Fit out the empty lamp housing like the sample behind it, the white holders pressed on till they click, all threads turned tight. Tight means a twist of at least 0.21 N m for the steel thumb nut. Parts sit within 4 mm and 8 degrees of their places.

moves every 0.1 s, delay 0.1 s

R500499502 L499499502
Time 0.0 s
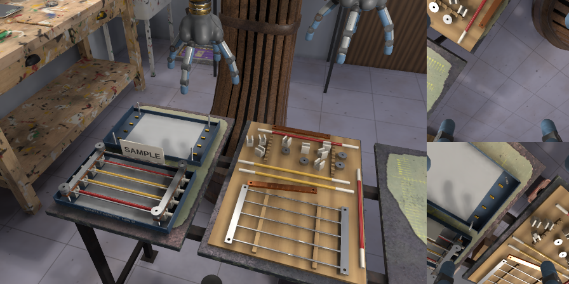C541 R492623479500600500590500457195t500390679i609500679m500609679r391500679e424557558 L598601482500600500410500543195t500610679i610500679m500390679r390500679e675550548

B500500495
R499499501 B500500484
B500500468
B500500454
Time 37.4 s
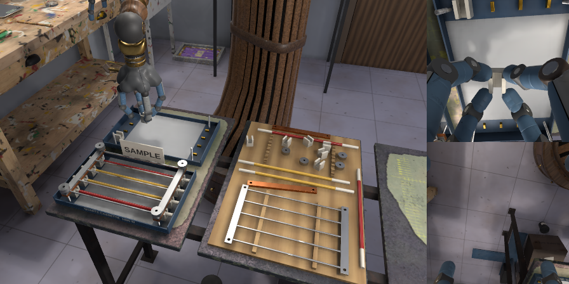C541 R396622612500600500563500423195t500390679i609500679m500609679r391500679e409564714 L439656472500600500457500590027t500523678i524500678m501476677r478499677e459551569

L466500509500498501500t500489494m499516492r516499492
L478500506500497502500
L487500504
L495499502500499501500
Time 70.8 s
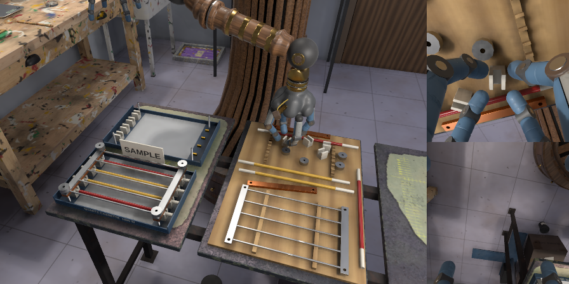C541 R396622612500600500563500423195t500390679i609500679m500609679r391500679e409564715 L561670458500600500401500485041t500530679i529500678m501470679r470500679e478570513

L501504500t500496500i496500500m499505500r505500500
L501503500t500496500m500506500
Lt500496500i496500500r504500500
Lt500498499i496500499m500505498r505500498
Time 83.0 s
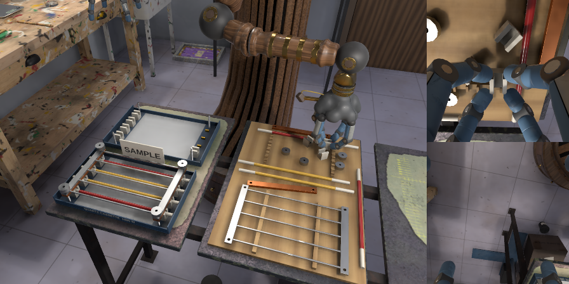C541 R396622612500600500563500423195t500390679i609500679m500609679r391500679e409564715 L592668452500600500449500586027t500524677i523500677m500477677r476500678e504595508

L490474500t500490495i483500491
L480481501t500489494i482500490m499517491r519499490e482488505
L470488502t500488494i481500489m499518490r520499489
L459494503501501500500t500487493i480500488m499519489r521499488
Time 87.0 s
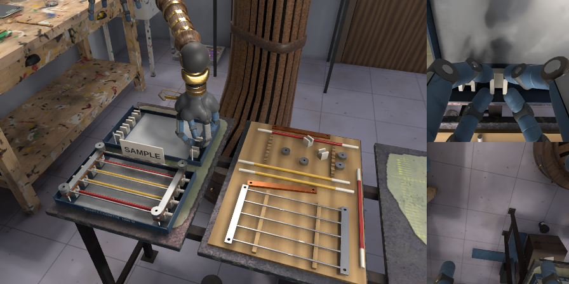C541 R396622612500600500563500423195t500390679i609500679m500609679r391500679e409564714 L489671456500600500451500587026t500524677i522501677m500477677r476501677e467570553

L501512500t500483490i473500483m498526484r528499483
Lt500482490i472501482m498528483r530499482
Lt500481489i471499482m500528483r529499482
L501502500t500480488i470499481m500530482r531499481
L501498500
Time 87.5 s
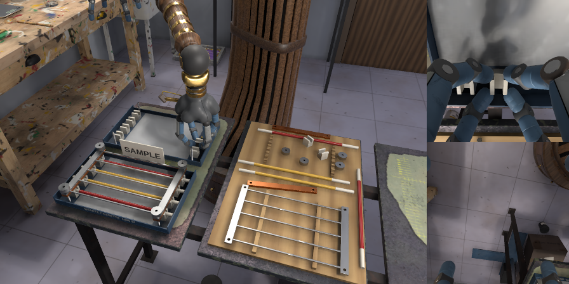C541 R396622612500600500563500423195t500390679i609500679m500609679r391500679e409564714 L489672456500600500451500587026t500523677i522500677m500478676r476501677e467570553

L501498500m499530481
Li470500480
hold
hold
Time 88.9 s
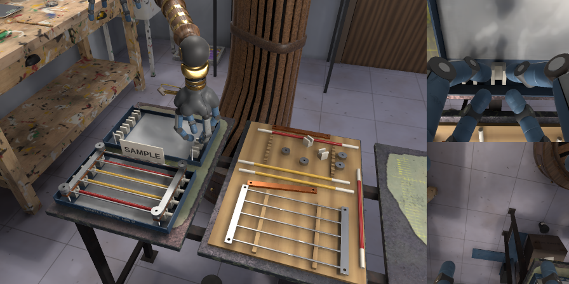C541 R396622612500600500563500423195t500390679i609500679m500609679r391500679e409564715 L489663456500600500451500587033t500527677i526500677m501474677r473501677e465566554

L506481500500501500500t500502501i503500501
L512488500500503500500t500502501i502500501m499498501
L520494500501504500500r499500500
L529498500501504500500i501500500
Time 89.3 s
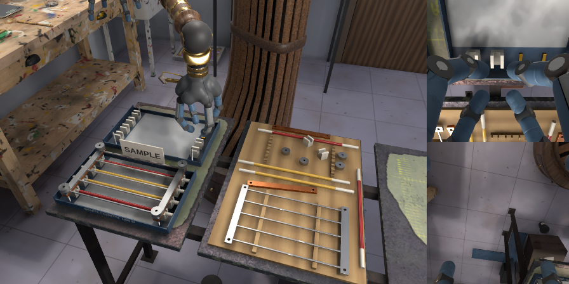C541 R396622612500600500563500423195t500390679i609500679m500609679r391500679e409564714 L491656457500600499453500588039t500529678i529500678m500471678r471500679e463564554

L540500500500507500500i501500500m500499500r499500500
L549501501500510500500
L554500501500511500500
L557500501500511500500e514520483
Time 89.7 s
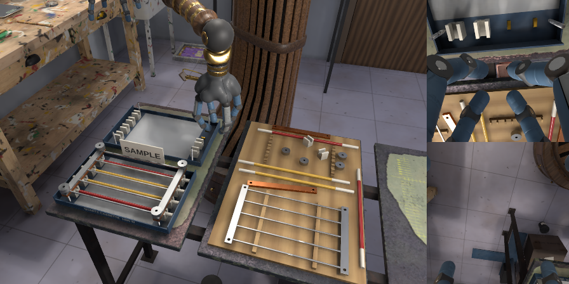C541 R396622612500600500563500423195t500390679i609500679m500609679r391500679e409564714 L507656457500600500463500593040t500530679i530500679m500470679r470500679e467570551

L558500501500513500500
L557501501500516500500
L557501501500517500500
L557500501501517500500
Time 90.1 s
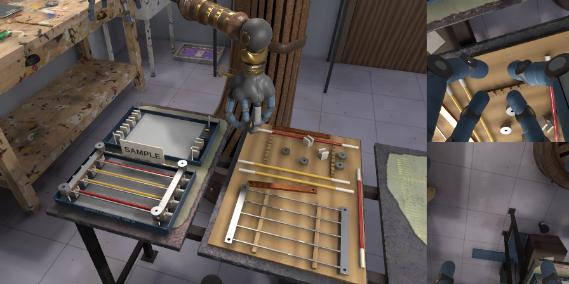C541 R396622612500600500563500423195t500390679i609500679m500609679r391500679e409564715 L532656458500600500483500599041t500530679i530500679m500470679r470500679e475581544

L557501501501515500500
L557503501500512500500e529525479
L555506501500511500500e530523480
L551508501500510500500
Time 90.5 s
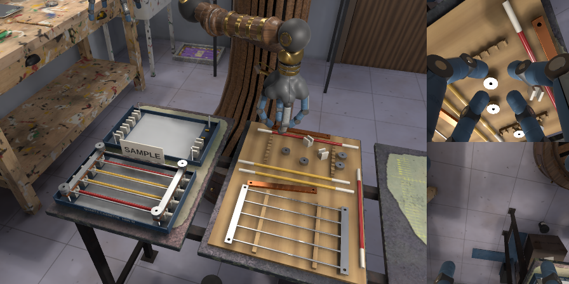C541 R396622612500600500563500423195t500390679i609500679m500609679r391500679e409564715 L556656458500600500506500600041t500530679i530500679m500470679r470500679e488593535

L543508501500508500500
L534507500499505500500
L523506500499504500500
L515504500500503500500
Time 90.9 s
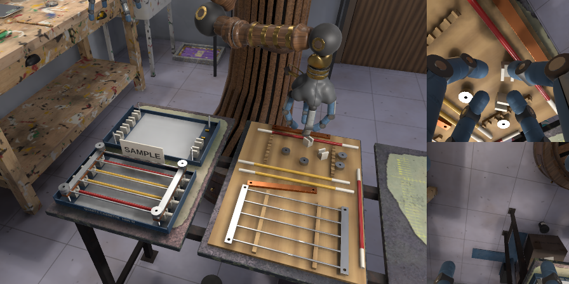C541 R396622612500600500563500423195t500390679i609500679m500609679r391500679e410564715 L576660459500600500519500598041t500530679i530500679m500470679r470500679e502603529

L507502500500502499500
hold
hold
hold
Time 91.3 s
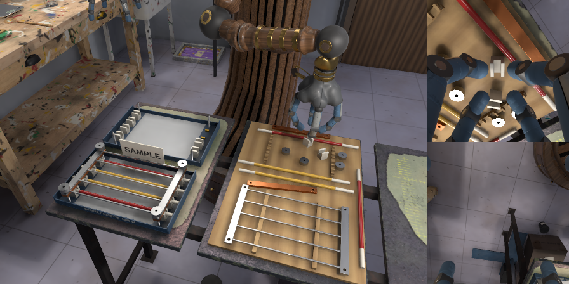C541 R396622612500600500563500423195t500390679i609500679m500609679r391500679e409564714 L578661459500600500521500598041t500530679i530500679m500470679r470500679e503604529

L501502500
L501506500
L501511499
L501515499500500501500
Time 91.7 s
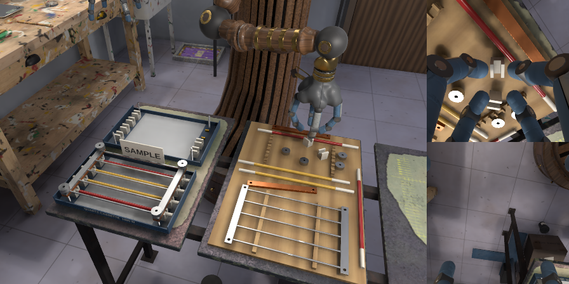C541 R396622612500600500563500423195t500390679i609500679m500609679r391500679e409564715 L578662459500600500521500598041t500530679i530500679m500470679r470500679e503604529

L502517500
L502517500
L501513500
L501508500t500497500i498500500m500502500r503500500
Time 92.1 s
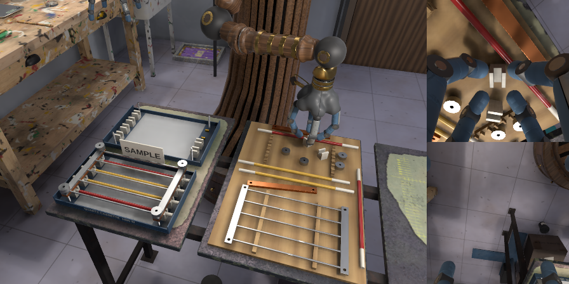C541 R396622612500600500563500423195t500390679i609500679m500609679r391500679e409564715 L578669459500600500521500598041t500530679i530500679m500470679r470500679e504605530

L501504500t500495500i496500500m500504500r505500500
L501502500t500495500i496500500m500504500r505500500
Lt500496500i495500500m500505500r505500500
L501501500t500498499i497500499m500503499r504500499
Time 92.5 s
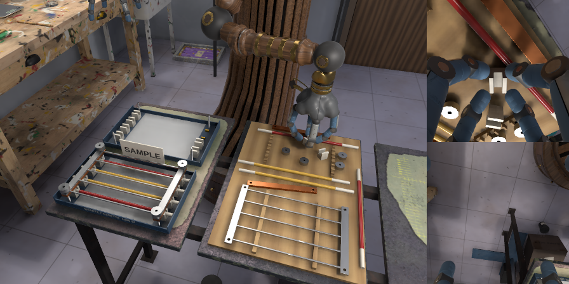C541 R396622612500600500563500423195t500390679i609500679m500609679r391500679e409564715 L578671459500600500521500598033t500526679i527500679m500473679r474500679e504605531

Lt500492496i488500494m500512494r513500494
Lt500486492i481500489m500520489r520500488
L502499500t500487493i481500490
L502496500t500487493i481500490m500519490r519499489
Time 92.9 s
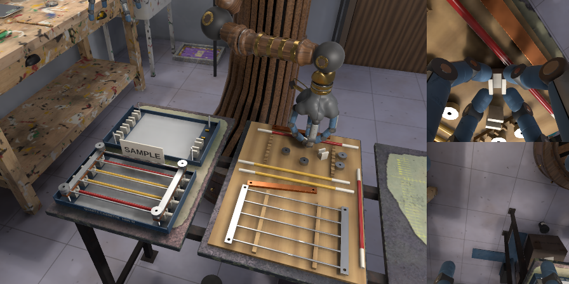C541 R396622612500600500563500423195t500390679i609500679m500609679r391500679e409564715 L578672459500600500521500598027t500523678i524500677m500476678r477500678e504605531

L501491500t500486493i479500488m500521488r521499488e496497497
L501483500i478500488m500522488r522499488e495495495
L500476501
L496474501500498500500
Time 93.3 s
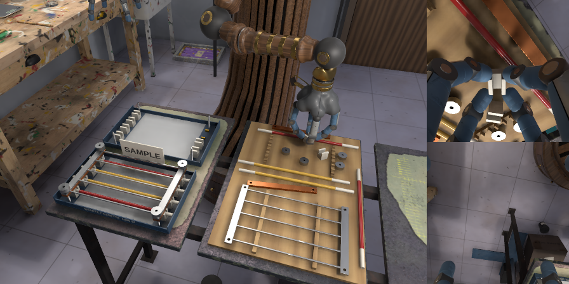C541 R396622612500600500563500423195t500390679i609500679m500609679r391500679e409564715 L578668459500600500521500598026t500522677i524500677m500476677r478500678e503605530

L490475501500496500500
L481481502500496500500t500487493i480500489m500521489r520499489
L472488502500496500500
L461494504501494500500t500488493m500520489r519499489
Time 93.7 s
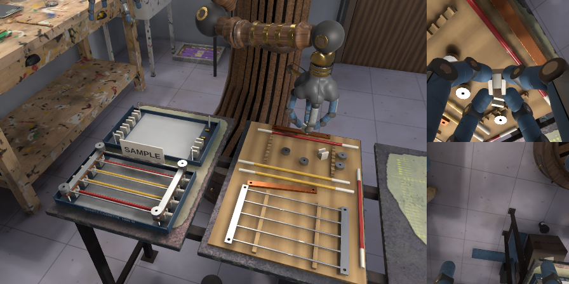C541 R396622612500600500563500423195t500390679i609500679m500609679r391500679e409564714 L574657459500600499517501599026t500522678i524500677m500476678r478500678e499601530

L454498505501491500500i481500490
L450500505500489500500
L450500505500489501500
L451500505501487501500t500487493i480500489r520499488e469470520
